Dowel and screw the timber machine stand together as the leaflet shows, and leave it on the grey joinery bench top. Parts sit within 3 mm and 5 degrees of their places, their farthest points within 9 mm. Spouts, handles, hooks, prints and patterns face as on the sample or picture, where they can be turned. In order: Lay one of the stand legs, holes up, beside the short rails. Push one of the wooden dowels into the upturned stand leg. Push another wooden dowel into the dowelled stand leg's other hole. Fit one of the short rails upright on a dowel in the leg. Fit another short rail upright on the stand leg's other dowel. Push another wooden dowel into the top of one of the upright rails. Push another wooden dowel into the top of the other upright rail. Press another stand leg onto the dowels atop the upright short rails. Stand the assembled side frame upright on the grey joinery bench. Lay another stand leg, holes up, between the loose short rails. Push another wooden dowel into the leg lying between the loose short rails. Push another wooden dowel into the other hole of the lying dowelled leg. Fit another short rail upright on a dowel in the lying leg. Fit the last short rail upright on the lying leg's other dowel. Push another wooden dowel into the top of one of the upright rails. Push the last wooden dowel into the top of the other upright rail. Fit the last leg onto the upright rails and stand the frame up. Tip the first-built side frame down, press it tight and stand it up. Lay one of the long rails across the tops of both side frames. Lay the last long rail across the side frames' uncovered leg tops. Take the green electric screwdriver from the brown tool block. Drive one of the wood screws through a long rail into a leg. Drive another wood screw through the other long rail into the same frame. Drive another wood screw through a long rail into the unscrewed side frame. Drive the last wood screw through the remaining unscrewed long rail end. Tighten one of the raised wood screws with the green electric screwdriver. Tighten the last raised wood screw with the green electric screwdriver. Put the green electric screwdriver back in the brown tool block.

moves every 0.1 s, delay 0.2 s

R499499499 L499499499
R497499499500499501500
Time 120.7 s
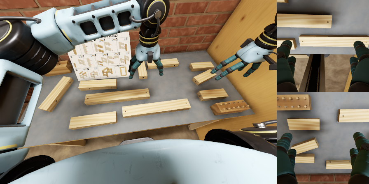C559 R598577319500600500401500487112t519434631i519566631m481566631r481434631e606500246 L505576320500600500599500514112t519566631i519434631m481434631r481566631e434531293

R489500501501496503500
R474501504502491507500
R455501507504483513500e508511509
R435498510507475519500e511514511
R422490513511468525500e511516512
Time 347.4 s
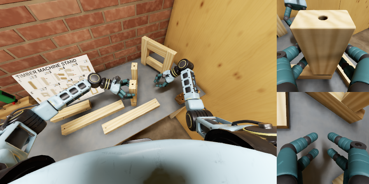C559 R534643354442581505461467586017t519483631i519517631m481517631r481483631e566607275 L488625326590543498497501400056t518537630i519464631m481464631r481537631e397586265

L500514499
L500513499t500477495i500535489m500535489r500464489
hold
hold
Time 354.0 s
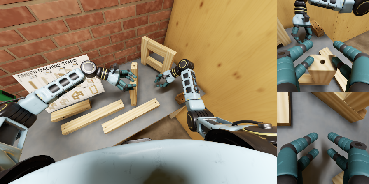C559 R537642353447584506456466583017t519483631i519517631m481517631r481483631e569607273 L490604326590543497497500400037t519527631i519473631m481473631r481528632e392577268

R530494488512489482500 L467495511501500502500t500505500i500494500m500495500r500504499
R529494489512489482500 L455505512500498505500t500517500i500482500m500483500r500515499
R529495491511489482500 L451509510499497509500t500522500i500477500m500478500r500521499e486487491
R529494490511489482500 L456511504498496509500i500482500e486487490
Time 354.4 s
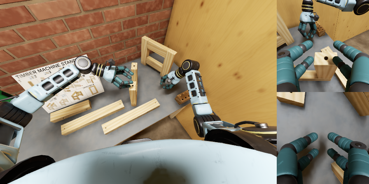C559 R547641349462592512441465573018t519483631i519517631m481517631r481483631e574607268 L484600328590544498497501400039t519528631i519472631m481472632r481529632e390575267

R529494489511489482500 L466509500498497508500
R529494487511489482500 L480506497
R528494486510489482500 L491503498
R527495486510489482500
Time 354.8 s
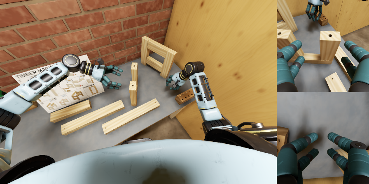C559 R559639346482596523423472558018t519483631i519517631m481517631r481483631e585606260 L468604331585552500501499400082t519549631i519451631m481452632r481549631e385571262

R527496485510488482500
R526500482510488482500
R524503480510489482500
R518509482509490483500
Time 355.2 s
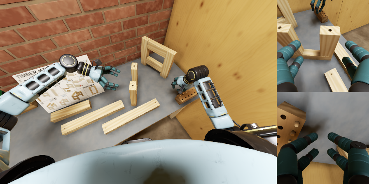C559 R569638341499594534411484543018t519483631i519517631m481517631r481483631e594603251 L466604331585553500501499400083t519550631i519450631m481451632r481550631e385571262

R512514486508491486500e509495476
R505512491505494491500
hold
hold
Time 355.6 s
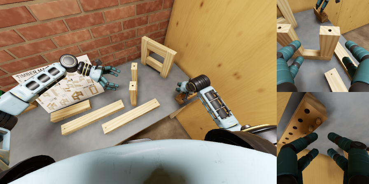C559 R575641336512589544405498531018t519483631i519517631m481517631r481483631e598601241 L466604331585553500501499400083t519550631i519450631m481451632r481550631e385571263

hold
R500500499
hold
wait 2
L499500499
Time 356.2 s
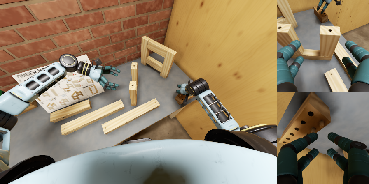C559 R575641336514588545405499530018t519483631i519517631m481517631r481483631e598600241 L466604331585553500501499400083t519550631i519450631m481451632r481550631e385571262

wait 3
R501505499
R502510499499500499500
R502514499
R501515499
R501515499
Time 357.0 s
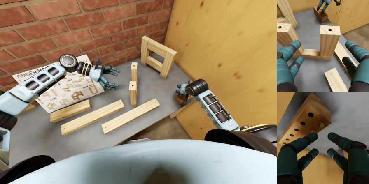C559 R576644336514588545405500530018t519483631i519517631m481517631r481483631e598601241 L466604331585553500501499400083t519550631i519450631m481451632r481550631e385571262

R500514499
hold
R500504499
hold
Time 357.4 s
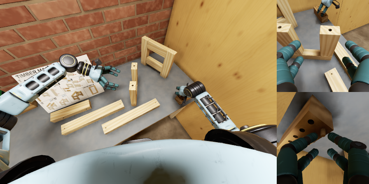C559 R576649336514588544405500530017t519483631i519517631m481517631r481483631e597601240 L466604331585553500501499400083t519550631i519450631m481451632r481550631e385571262

Rt500505500i500495500m500495500r500505500
hold
Rt500505500m500495500r500505500
Rt500505500i500495500m500495500r500505500
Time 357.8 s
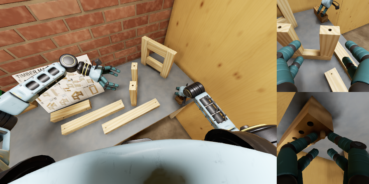C559 R576649336514588545405500530017t519483631i519516631m481516631r481484631e597601240 L466604331585553500501499400083t519550631i519450631m481451632r481550631e385571263

Rt500505500i500494500m500495500r500505500
Rt500505500m500495500r500505500
Rt500500499i500499500m500495500r500505500
Rt500502499i500497499m500499500r500501500
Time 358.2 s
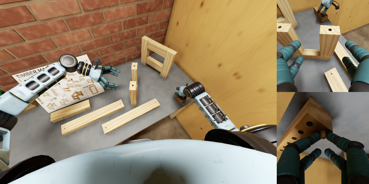C559 R576649336514588545405500530008t519489631i519513632m481510631r481490631e597601240 L466604331585553500501499400083t519550631i519450631m481451632r481550631e385571263

Rt500505498i500492497m500495498r500505498
Rt500508497i500489496m500493496r500507496
hold
Rt500506498
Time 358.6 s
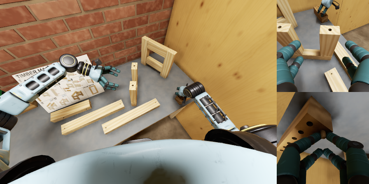C559 R576649336514588545405500530006t519490631i519513631m481507631r481493631e597601240 L466604331585553500501499400083t519550631i519450631m481451632r481550631e385571263

hold
hold
R501494499
R501485499
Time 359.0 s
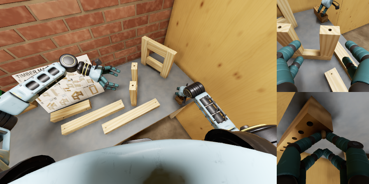C559 R576649336514588545405500530005t519491631i519513631m481506630r481494630e597601240 L466604331585553500501499400083t519550631i519450631m481451632r481550631e385571263

R501476499t500505498i500491497m500495498r500504498
R499471499t500504499i500494498m500497499r500502499
R495464500500499502500
R489458503499498504500r500503499
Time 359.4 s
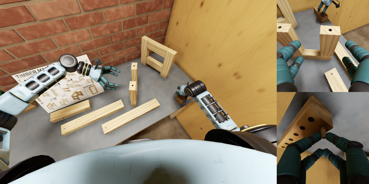C559 R576645336514588544405500530005t519491631i519512631m481506630r481494630e598601241 L466604331585553500501499400083t519550631i519450631m481451632r481550631e385571262

R477456510498497507500t500504498
R464458516497496508500i500492497r500504498e487505540
R454462522497494509500t500505498m500495498r500505498e479507549 L500500499
R449466526497492508500t500506498i500491497r500506498
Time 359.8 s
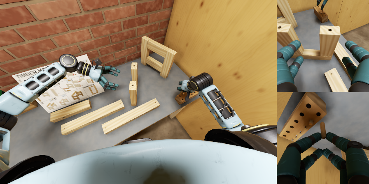C559 R573632337510589544404497528005t519491632i519513631m481506630r481493630e599600246 L466604331585553500501499400083t519550631i519450631m481451632r481550631e385571262

R447470528498490507500i500490496m500494497r500506497
R447472529499489505500
R446473529500488504500
R446474529501488503500t500506497
